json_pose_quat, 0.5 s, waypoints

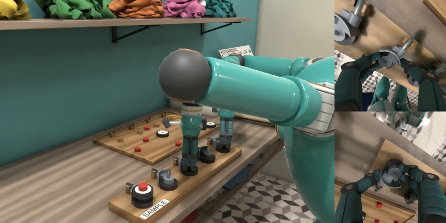R 348 15 56, 2 1 -100, -40 91 0, 37, tips 0 -28 145, 12 26 146, -12 27 147. L 383 212 56, 1 1 -100, 38 -92 -1, 37, tips 0 27 145, 12 -27 147, -12 -26 146. Base. Camera 45 971 468, 46 -84 -30, -88 -48 1
{"right": {"position": [0.348, 0.015, 0.056], "rotation": [0.012, -0.207, 0.978, 0.001], "gripper": 0.037, "thumb": [0.000, -0.028, 0.145], "index": [0.012, 0.026, 0.146], "middle": [-0.012, 0.027, 0.147]}, "left": {"position": [0.383, 0.212, 0.056], "rotation": [0.004, -0.981, -0.194, -0.008], "gripper": 0.037, "thumb": [0.000, 0.027, 0.145], "index": [0.012, -0.027, 0.147], "middle": [-0.012, -0.026, 0.146]}, "base": [0.000, 0.000, 0.000]}

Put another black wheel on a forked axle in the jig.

{"right": {"position": [0.358, -0.009, 0.094], "rotation": [0.012, -0.161, 0.987, 0.001], "gripper": 0.051, "thumb": [0.000, -0.035, 0.145], "index": [0.012, 0.033, 0.146], "middle": [-0.012, 0.034, 0.147]}, "left": {"position": [0.392, 0.193, 0.089], "rotation": [0.004, -0.983, -0.181, -0.009], "gripper": 0.059, "thumb": [0.000, 0.039, 0.145], "index": [0.012, -0.038, 0.147], "middle": [-0.012, -0.038, 0.146]}}
